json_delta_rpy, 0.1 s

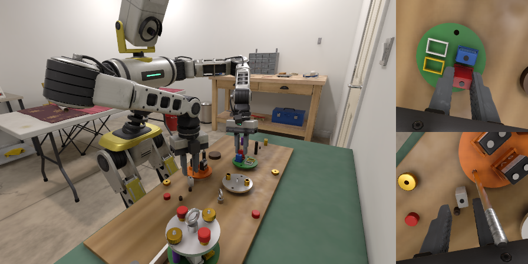R 361 -122 72, 0 0 -100, 49 87 0, 28. L 443 105 64, 11 -17 -98, -99 -2 -11, 21. Base. Camera 704 -578 424, -52 77 -36, 83 55 -2

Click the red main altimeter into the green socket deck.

{"left": {"position": {"x": 0.0, "y": 1.0, "z": -1.5}, "grip": 0.00}}
